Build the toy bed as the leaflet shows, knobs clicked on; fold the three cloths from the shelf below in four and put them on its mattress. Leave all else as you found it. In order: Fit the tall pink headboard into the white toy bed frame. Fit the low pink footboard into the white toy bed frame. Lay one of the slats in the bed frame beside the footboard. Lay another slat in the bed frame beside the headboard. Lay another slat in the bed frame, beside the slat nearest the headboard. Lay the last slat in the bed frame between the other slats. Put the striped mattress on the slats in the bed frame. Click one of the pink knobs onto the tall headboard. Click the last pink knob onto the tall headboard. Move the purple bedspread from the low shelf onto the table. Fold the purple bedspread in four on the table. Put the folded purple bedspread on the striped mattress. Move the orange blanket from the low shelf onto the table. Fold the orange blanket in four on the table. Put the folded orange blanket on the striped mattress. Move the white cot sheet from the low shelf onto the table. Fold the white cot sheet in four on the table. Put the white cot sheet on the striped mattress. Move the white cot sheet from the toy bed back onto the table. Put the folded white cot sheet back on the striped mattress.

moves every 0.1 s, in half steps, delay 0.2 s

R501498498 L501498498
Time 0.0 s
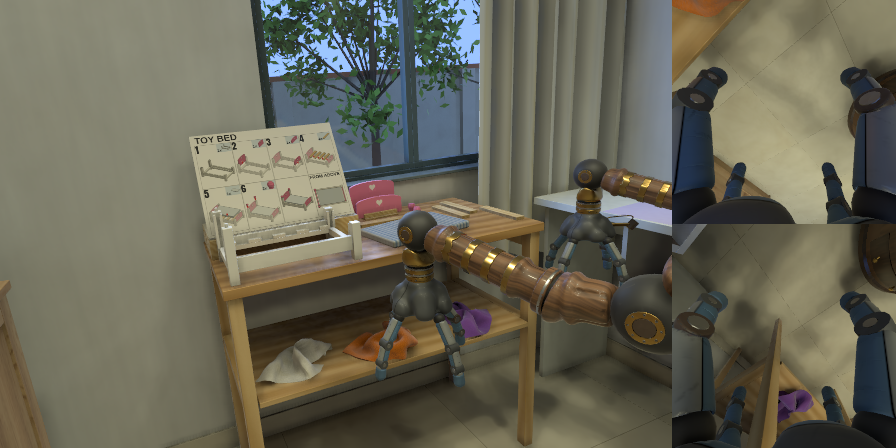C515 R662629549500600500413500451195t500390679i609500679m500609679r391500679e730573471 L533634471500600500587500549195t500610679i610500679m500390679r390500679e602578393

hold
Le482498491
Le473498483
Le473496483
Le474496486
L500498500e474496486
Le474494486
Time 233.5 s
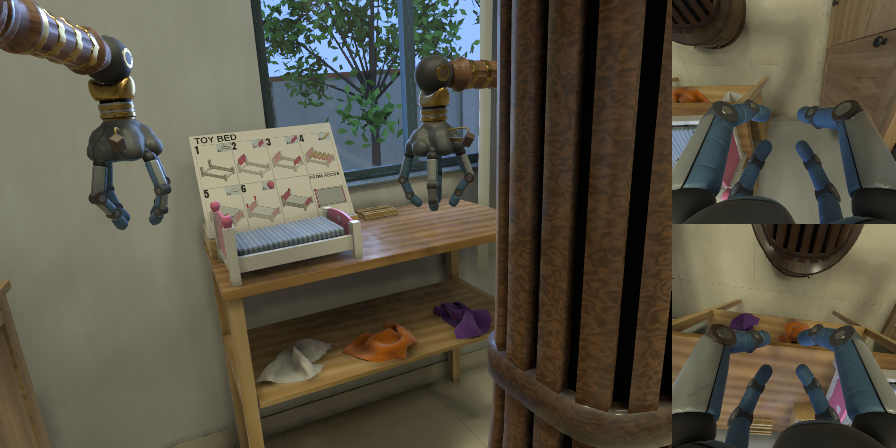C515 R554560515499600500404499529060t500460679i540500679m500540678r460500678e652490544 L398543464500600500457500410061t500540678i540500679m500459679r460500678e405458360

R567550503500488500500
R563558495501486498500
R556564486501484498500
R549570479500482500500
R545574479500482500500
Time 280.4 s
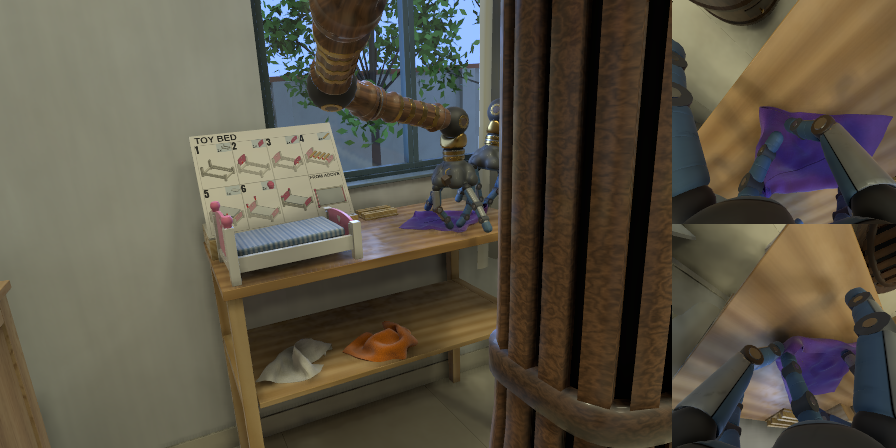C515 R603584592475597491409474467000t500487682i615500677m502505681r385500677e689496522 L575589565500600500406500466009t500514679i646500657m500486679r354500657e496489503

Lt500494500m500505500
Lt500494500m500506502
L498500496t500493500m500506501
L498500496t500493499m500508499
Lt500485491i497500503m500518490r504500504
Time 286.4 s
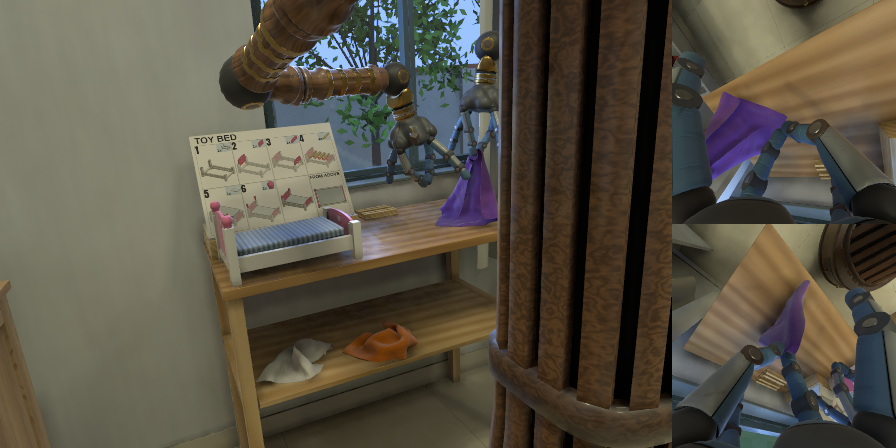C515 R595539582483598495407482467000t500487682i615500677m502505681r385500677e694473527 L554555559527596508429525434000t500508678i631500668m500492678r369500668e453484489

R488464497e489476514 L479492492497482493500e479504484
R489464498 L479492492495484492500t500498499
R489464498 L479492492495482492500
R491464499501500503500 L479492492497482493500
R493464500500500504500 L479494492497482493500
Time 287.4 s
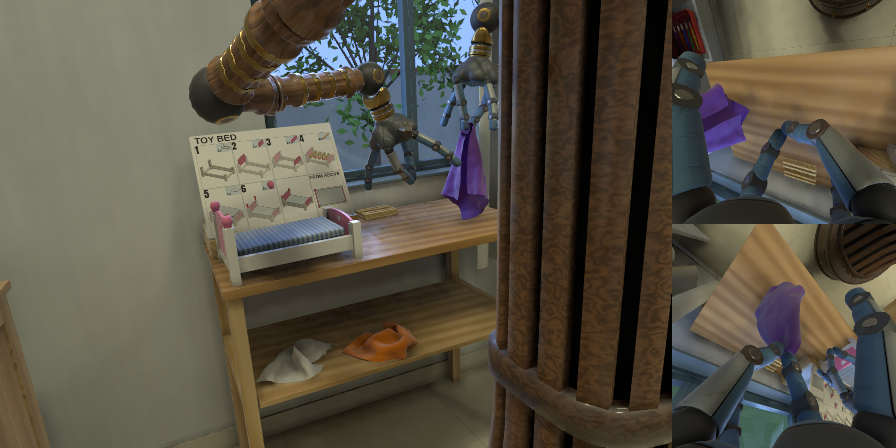C515 R590520583479598495408478467000t500487682i615500677m502505681r385500677e692464530 L543552556536592513459528413000t500508678i631500668m500492678r369500668e441490478

R497464498501500506500 L484492495507498481500e475528461
R496462500501500506500 L483492496507500481500
R497462498501500506500 L483492496507500481500
R497462498501502506500 L486492496507500481500
R497464498500502507500 L489494495507500481500
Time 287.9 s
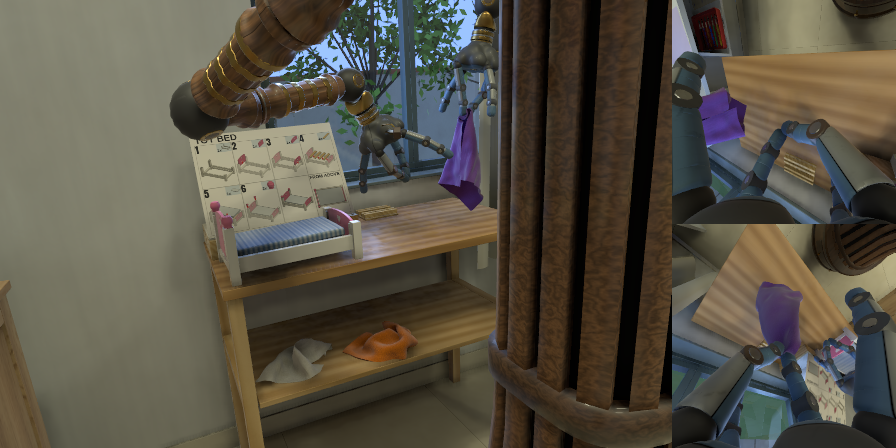C515 R589510583473596496409474467000t500487682i615500677m502505681r385500677e693461529 L539549556550585518467537413000t500508678i631500668m500492678r369500668e434497468

R496462500500500507500 L486494496507500481500
R496462500501500506500e499488502 L485494498507500481500
R496462500501500506500e499486502 L485492498506500483500
R497466498501500506500e499490502 L488492497506500483500
R497472498500500504500 L488494497505500484500
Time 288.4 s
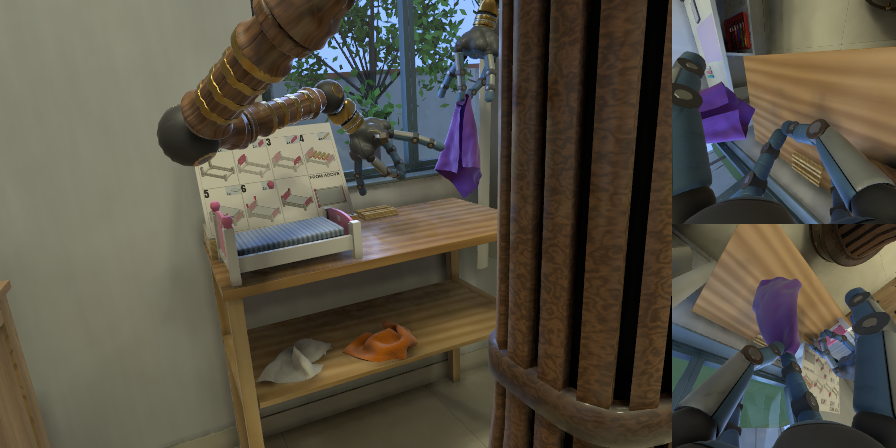C515 R588500584468595497411469468000t500487682i615500677m502505681r385500677e694459528 L536548556564574523475548416000t500508678i631500668m500492678r369500668e431507456

R497476498501502503500 L492496497503500488500
R498482499501502503500 L492496497503500492500
R499490497501500503500 L498498496502500494500
R499494497
hold
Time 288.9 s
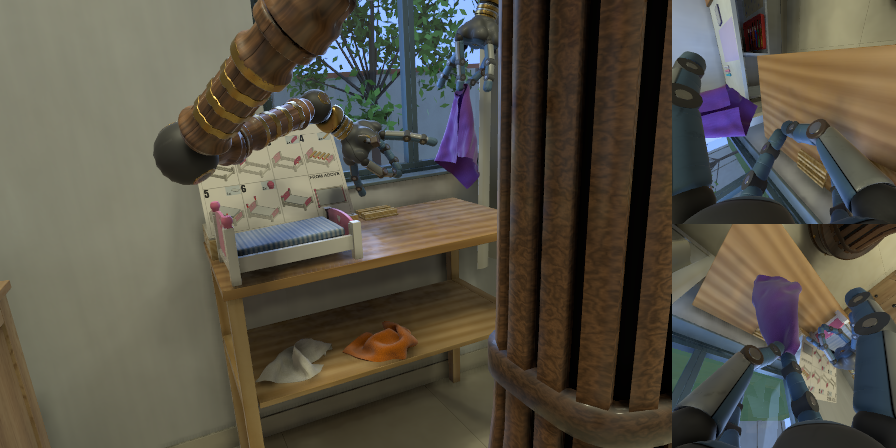C515 R587494584465594498411466469000t500487682i615500677m502505681r385500677e695457528 L534546556571566526480553418000t500508678i631500668m500492678r369500668e431514449

hold
hold
hold
R498498496
R496498495
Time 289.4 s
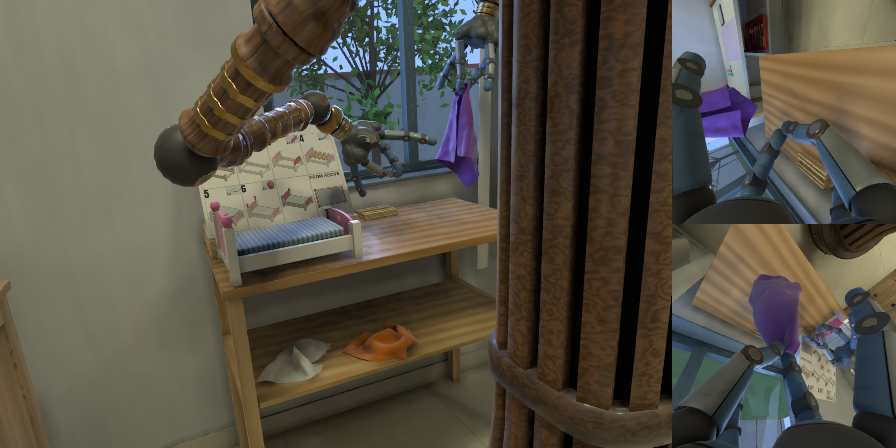C515 R587494584464593498412465468000t500487682i615500677m502505681r385500677e695457528 L534546556572564526481554418000t500508678i631500668m500492678r369500668e431515448

hold
hold
hold
hold
hold
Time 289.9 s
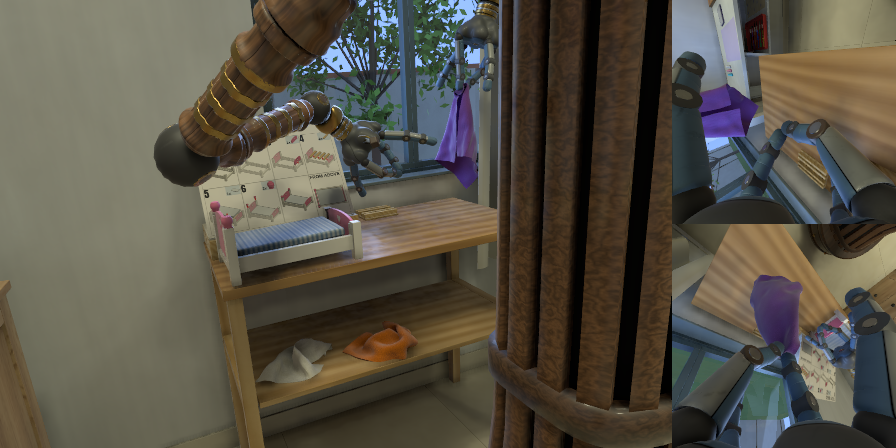C515 R587494584464593498412465468000t500487682i615500677m502505681r385500677e695457528 L534546556572565526481554418000t500508678i631500668m500492678r369500668e431515448

hold
Lt500497498
Lt500507502i498500501m500494502r502500501
Lt500529509i492500505m500464511r508500505
Lt500568510i485500508m500433511r515500508
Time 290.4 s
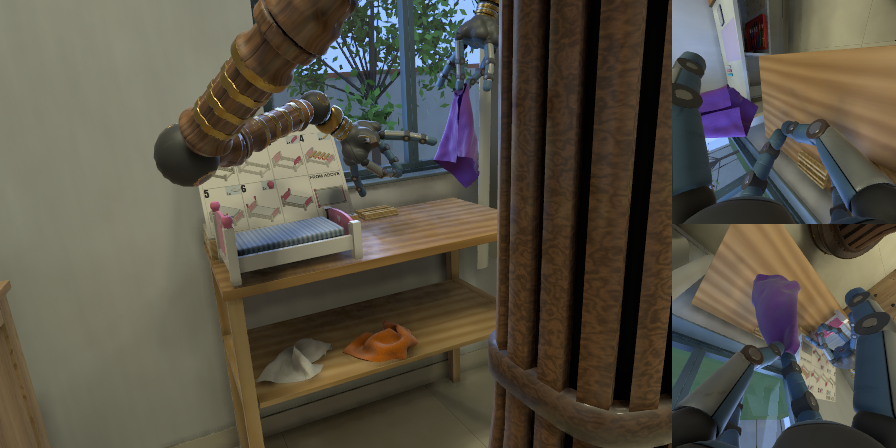C515 R587494584464593498412465468000t500487682i615500677m502505681r385500677e695457528 L534546556572565526481554418000t500508678i631500668m500492678r369500668e431515448

Lt500583501i482500509m500414500r518500509
Lt500561494i486500506m500439493r514500506
Lt500534491
Lt500516494m500482493
Lt500508496
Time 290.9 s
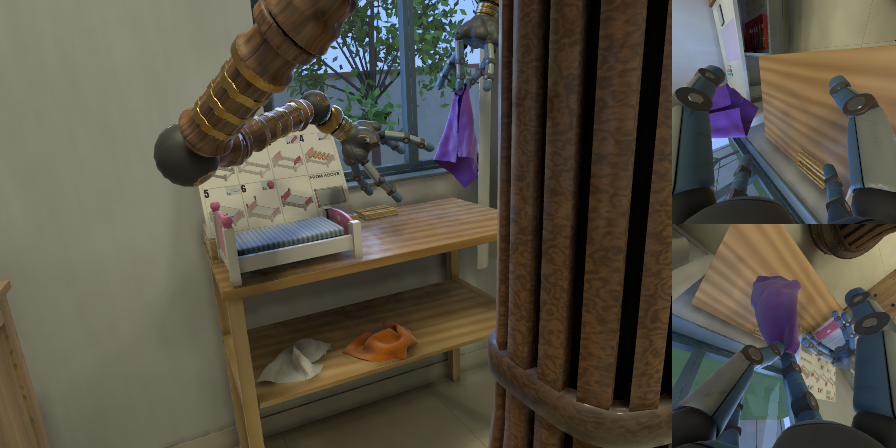C515 R587494584464593498412465468000t500487682i615500677m502505681r385500677e695457528 L534546556572565526481554418178t500600683i611500678m500403684r389500678e431515448

hold
Lt500500499
Lt500499500m500500499
hold
hold
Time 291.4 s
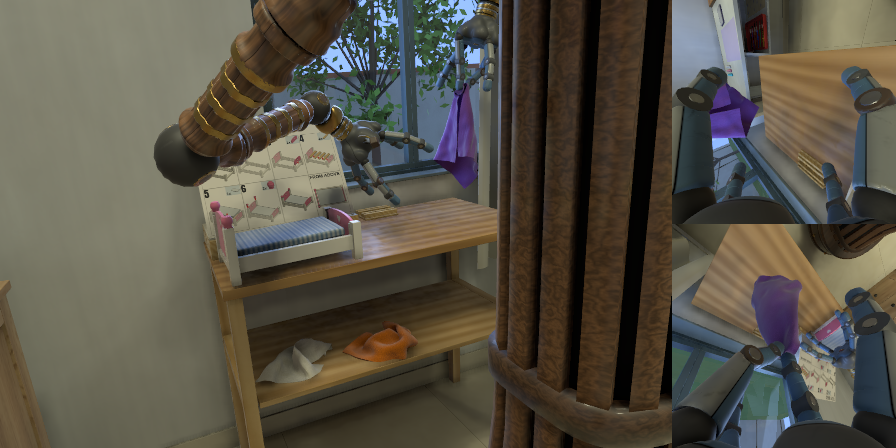C515 R587494584464593498412465468000t500487682i615500677m502505681r385500677e695457528 L534546556572565526481554418195t500611678i610500679m500390679r390500679e431515448

Lt500499500
hold
hold
hold
hold
hold
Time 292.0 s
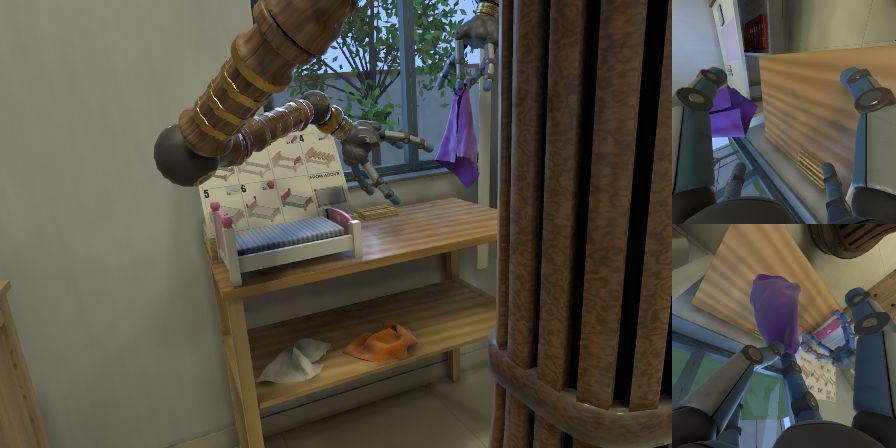C515 R587494584464593498412465468000t500487682i615500677m502505681r385500677e695457528 L534546556572565526481554418195t500609679i610500679m500390679r390500679e431515448

L504502498t500495500i495500500m500505500r505500500
L510504499t500489500i489500500m500511500r511500500
L519506500t500488500i488500500m500512500r512500500
L524508499t500491500i488500500m500512500r511500500
L531512501t500494500i488500500m500512500r512500500e513500518
L536514504t500496500i488500500m500512500r512500500
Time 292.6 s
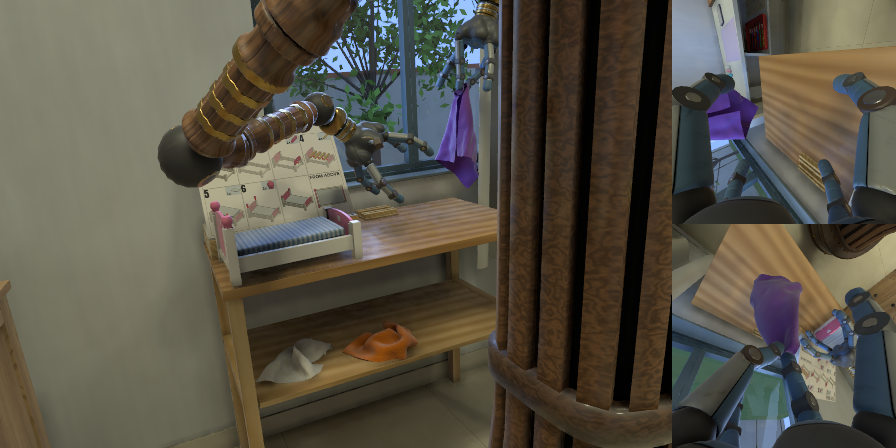C515 R587494584464593498412465468000t500487682i615500677m502505681r385500677e695457528 L537547556572565526481554418178t500599679i599500679m500401679r401500679e432515449

L538514503t500495500i488500500m500512500r512500500
L539514501t500493500i488500500m500512500r512500500
L537512502t500492500i488500500m500512500r512500500
L537514502t500491500i488500500m500512500r512500500
L537514502t500491500i488500500m500512500r512500500
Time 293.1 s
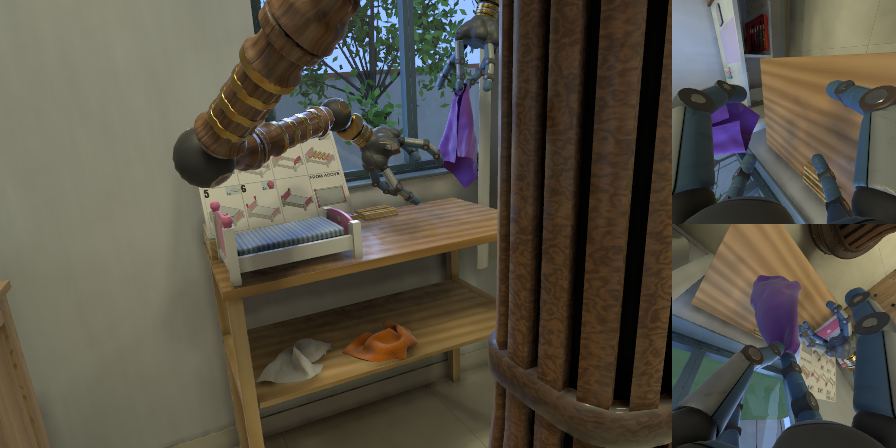C515 R587494584464593498412465468000t500487682i615500677m502505681r385500677e695457528 L548552558572565525481554418146t500587679i579500679m500422679r421500679e437517454

L538514503t500490500i488500500m500512500r512500500e522502521
L538514503t500490500i488500500m500512500r512500500e522502521
L537514502t500490500i488500500m500512500r512500500e523506520
L532512502t500489500i488500500m500512500r512500500e520506517
L528508501t500488500i488500500m500512500r512500500
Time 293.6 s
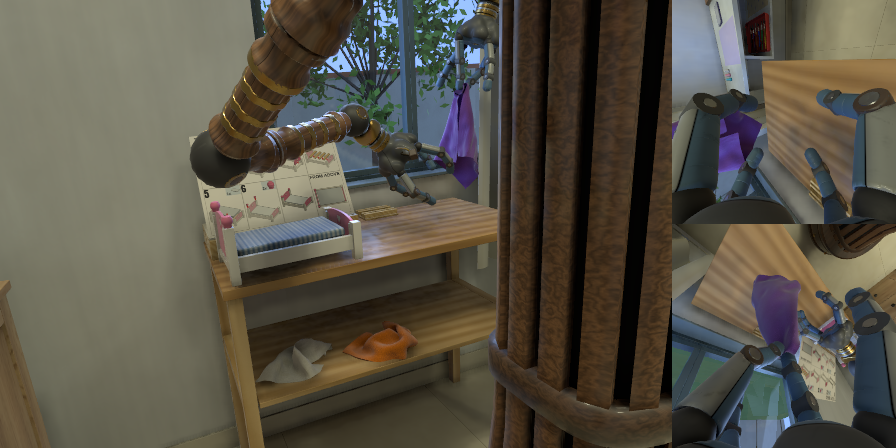C515 R587494584464593498412465468000t500487682i615500677m502505681r385500677e695457528 L559556559572565525481554418112t500572679i560500679m500440679r440500679e443518459

L519506500t500488500i494500500m500505500r506500500
L513504499t500488500i495500500m500505500r505500500
Lt500488500i496500500m500504500r504500500
Lt500498499i495500499m500505499r505500499
L499498497t500493498i485500496m500515496r515500496
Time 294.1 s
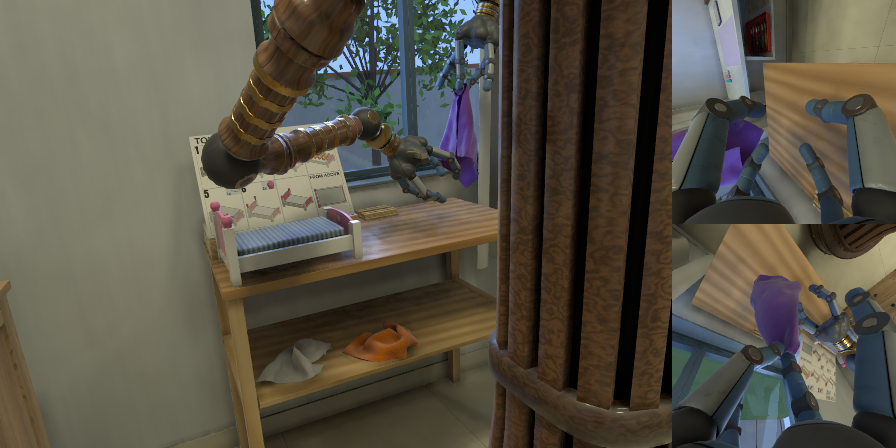C515 R587494584464593498412465468000t500487682i615500677m502505681r385500677e695457528 L565559560572565526481554418080t500552679i547500679m500453679r452500679e446520462

Lt500496500i499500500m500501500r501500500
Lt500493499i494500498m500506498r506500498
L499498497502500501500t500503501i511500502m500489502r490500502
L499496494502500504500t500510501i515500502m500485502r485500502
L499494490504498505500t500515501i520500502m500480502r480500502
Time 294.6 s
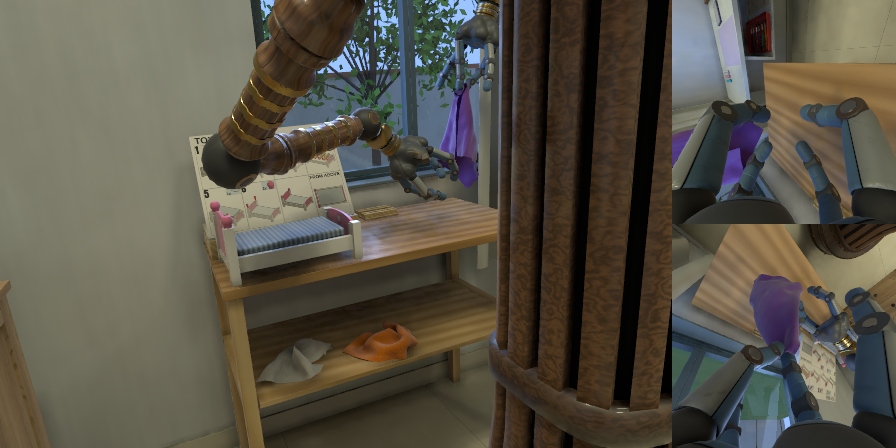C515 R587494584464593498412465468000t500487682i615500677m502505681r385500677e695457528 L565559560572565526481554418064t500544678i539500677m500461677r460500677e447520462

L500490486506498509500t500516500i518500500m500482500r482500500
L502488482506498513500
L501486479508498517500
L503486476509496520500
L503484476510496521500r499500500
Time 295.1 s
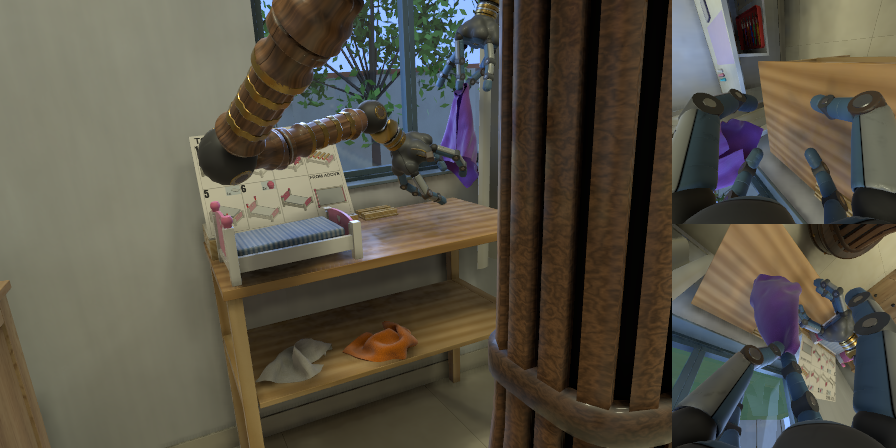C515 R587494584464593498412465468000t500487682i615500677m502505681r385500677e695457528 L565557557566569530478556420108t500564679i563500679m500437679r437500679e445518462

L505484474510496521500e497476519
L503484473510496521500
L502484475510496521500
L503484473510496521500
L503484473510496521500
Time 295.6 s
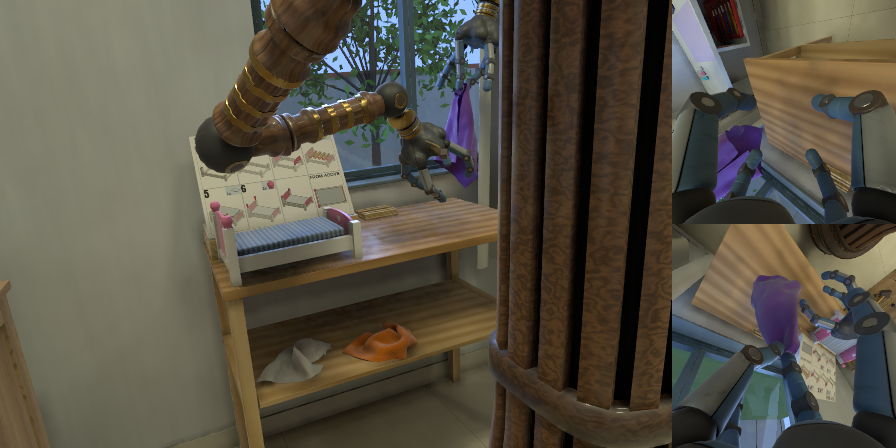C515 R587494584464593498412465468000t500487682i615500677m502505681r385500677e695457528 L565554552551577539470558424109t500565679i564500679m500436679r436500679e444513466

L503484476510496521500
L505486474510496521500
L505486477510496521500
L508484479510496521500
L512482484510494521500e537474545
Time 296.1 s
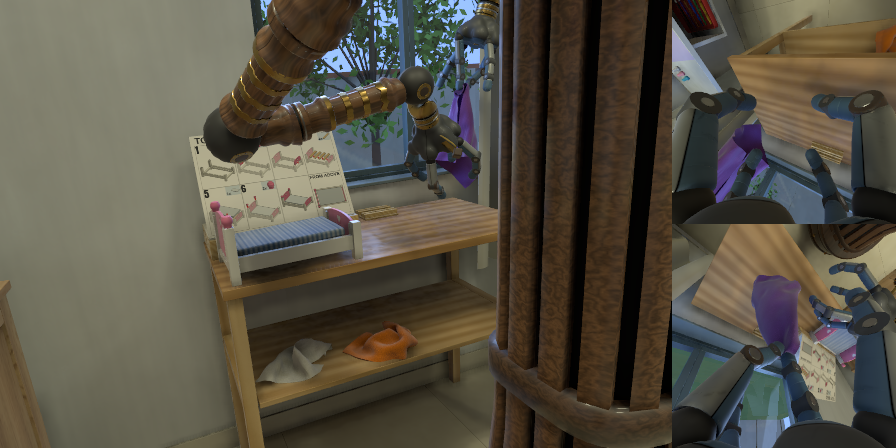C515 R587494584464593498412465468000t500487682i615500677m502505681r385500677e695457528 L566550545533581549461559430110t500565679i565500679m500435679r436500679e446509472

L518482487511492519500e543472549
L525480495513492518500e554478549
L532478499514490519500
L534476503514490519500
L537476505514490516500
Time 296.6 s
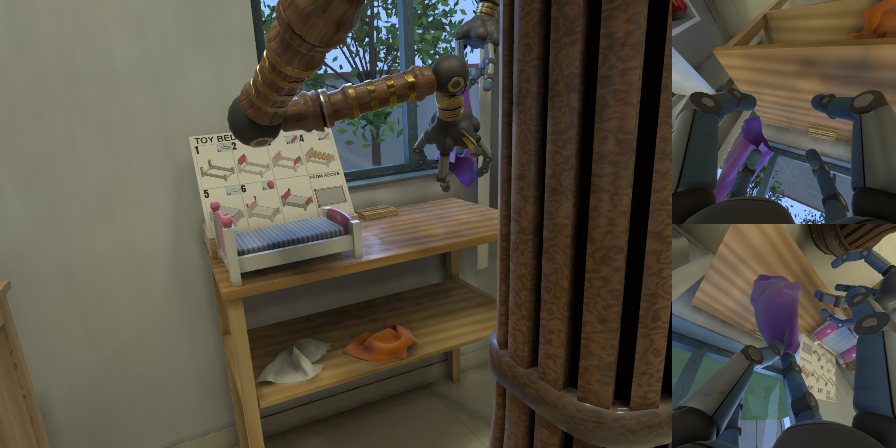C515 R587494584464593498412465468000t500487682i615500677m502505681r385500677e695457528 L570545543515579560454559433110t500565679i565500679m500435679r436500679e456503483

L536478507514490516500
L536478507515490517500
L536476507516490515500e580474539
L536476507516490515500
L536476507515490517500
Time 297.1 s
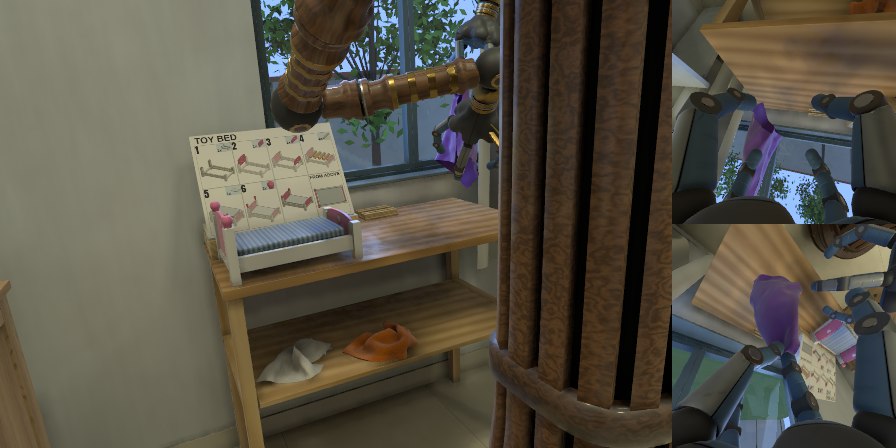C515 R587494584464593498412465468000t500487682i615500677m502505681r385500677e695457528 L580539546497571570451560437110t500565679i565500679m500435679r436500679e476498495

L538476508515490517500
L538476508514490516500
L535476505514490516500
L531480503513492513500e567474514
L527484503512494510500e559458516
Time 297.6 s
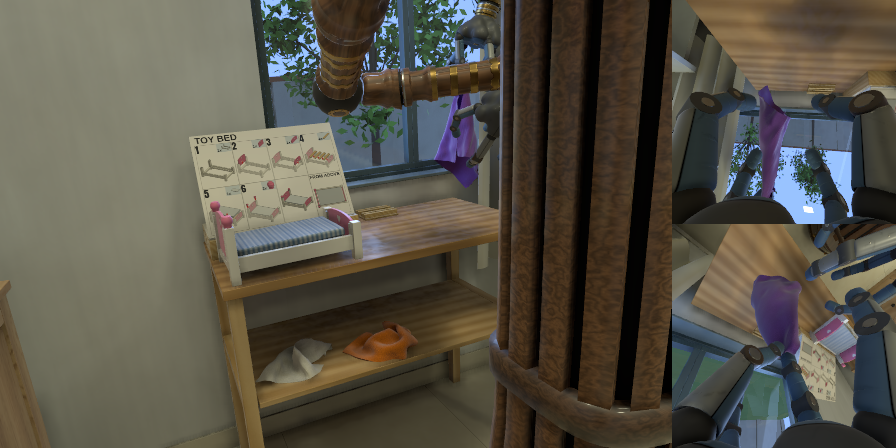C515 R587494584464593498412465468000t500487682i615500677m502504681r385500677e695457528 L589532549480559578447561440110t500565679i565500679m500435679r436500679e498492503

L518488502509494508500e546446517
L512490500506496506500e536450514
Le519468507
L499496497
hold
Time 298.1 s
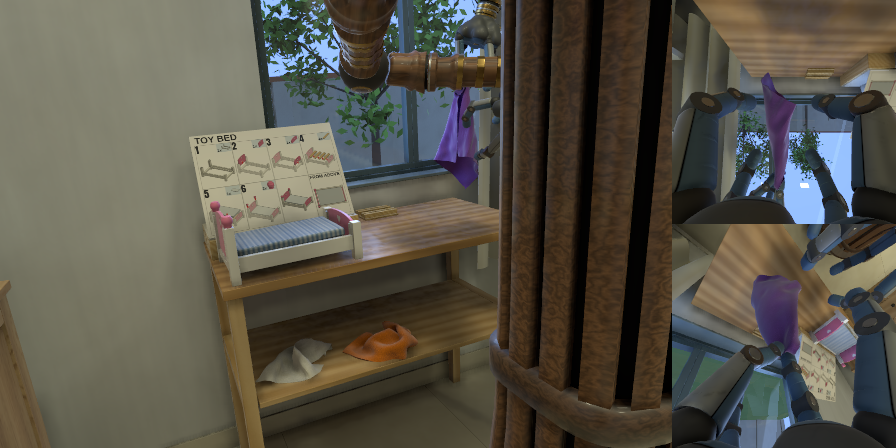C515 R587494584464593498412465468000t500487682i615500677m502504681r385500677e695457528 L595528551470550582445561443110t500565679i565500679m500435679r436500679e513481507

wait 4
L499498497
hold
hold
L495498497500502500500
L492498497500506500500
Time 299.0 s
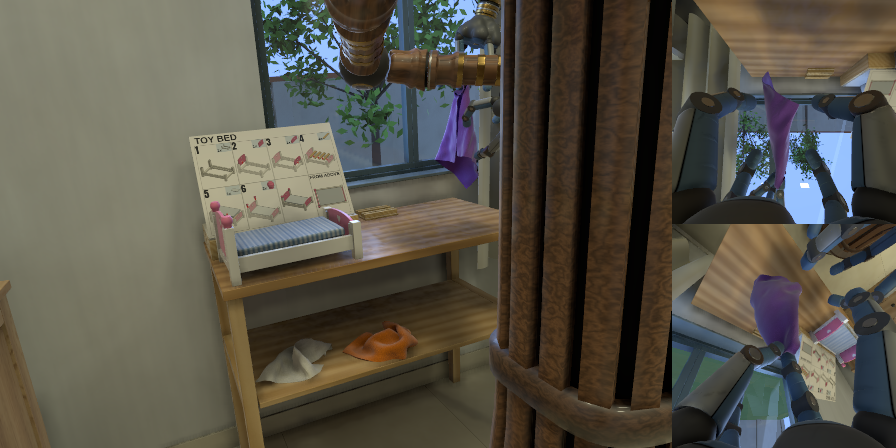C515 R587494584464593498412465468000t500487682i615500677m502504681r385500677e695456528 L595528551471550581445561443110t500565679i565500679m500435679r436500679e513479507

L490498496500510500500
L488500497500512500500
L485500498500514500500
L482498498500516500500
L482498498501518498500
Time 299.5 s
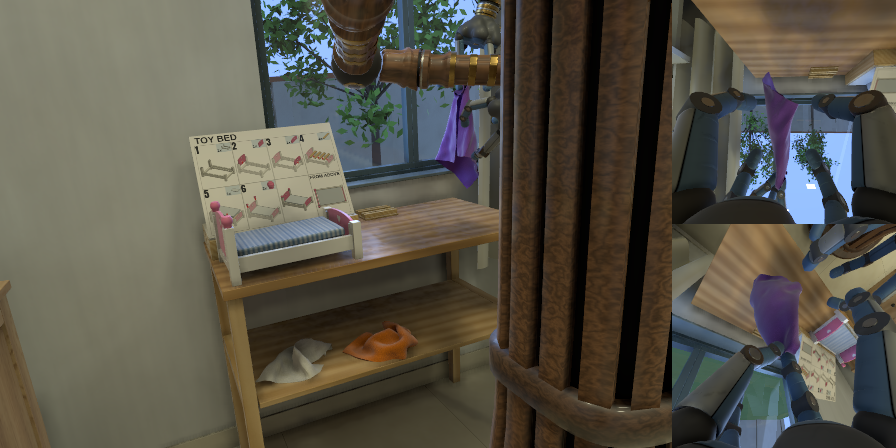C515 R587494584464593498412465468000t500487682i615500677m502504681r385500677e695456528 L593528551476550583442561446110t500565679i565500679m500435679r436500679e508478507

L482498498501516498500
L483498496500516500500
L485500498500516500500e456482498
L485500498500516500500
L483498496500516500500
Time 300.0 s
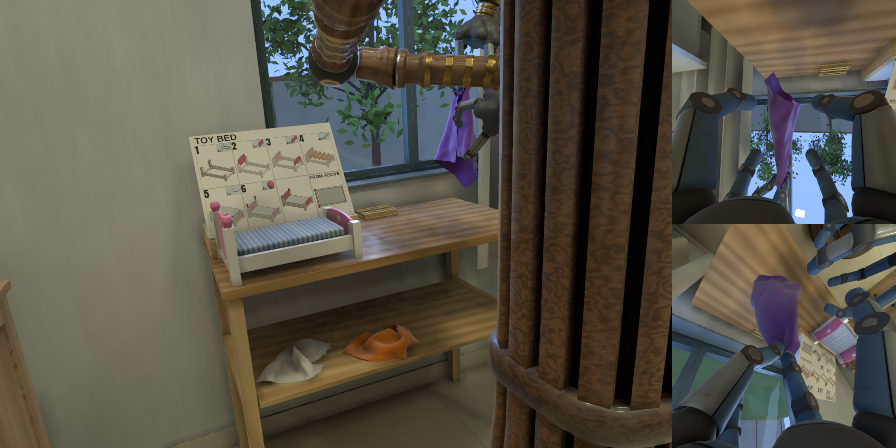C515 R587494584464593498412465468000t500487682i615500677m502504681r385500677e695457528 L590528551488550586435561455110t500565679i565500679m500435679r436500679e496476507

L483498496500518500500
L482500498500518500500
L482498498500516500500
L482498498500516500500
L485500498500516500500e454480490
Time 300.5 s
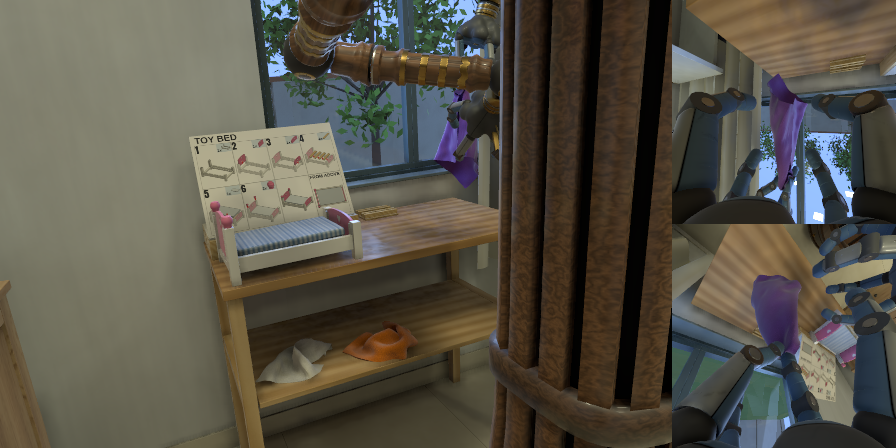C515 R587494584464593498412465468000t500487682i615500677m502505681r385500677e695457528 L586529551503550587428561468110t500565679i565500679m500435679r436500679e483471506

L484500499500516500500e455480488
L484498499500518500500e455480485
L487502501498516499500
L490506508498512499500
L495510518500510500500
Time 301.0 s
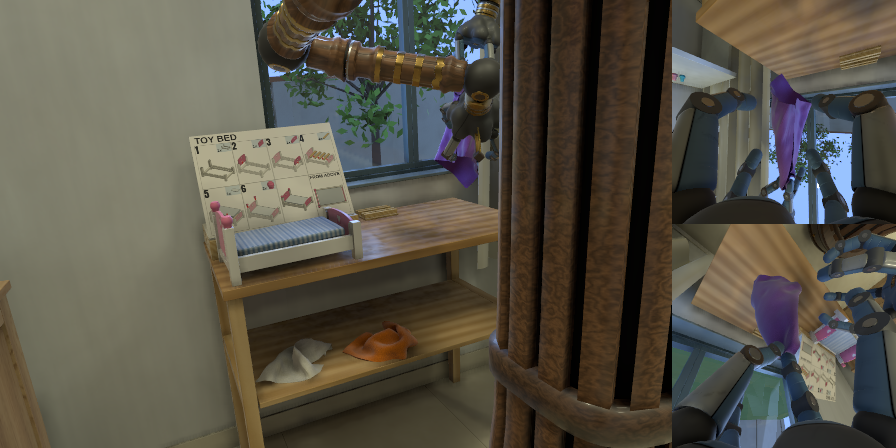C515 R587494584464593498412465468000t500487682i615500677m502505681r385500677e695457528 L582529551516550585423561479110t500565679i565500679m500435679r436500679e471466502

L503514525
L506518532
L509522534e510508504
L508520531e516506505
L507516526e514508504
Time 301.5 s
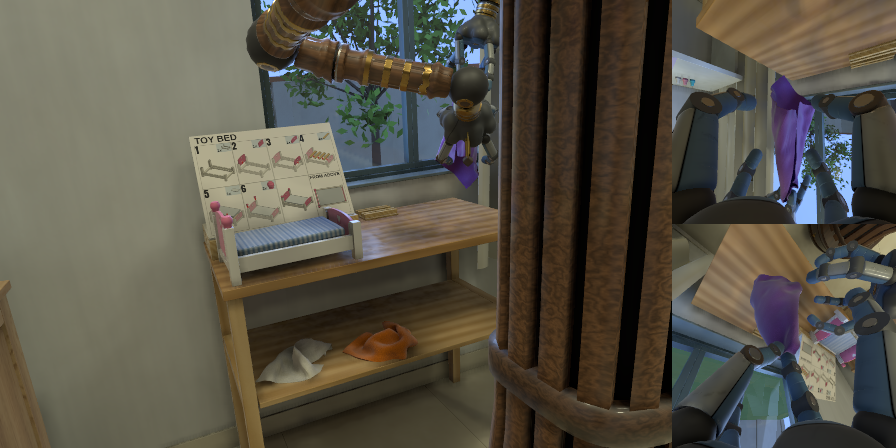C515 R587494584464593498412465468000t500487682i615500677m502505681r385500677e695457528 L582533557522550584422561484110t500565679i565500679m500435679r436500679e467466501

L506512520e506510502
L503508514e506506502
L500504507
hold
hold
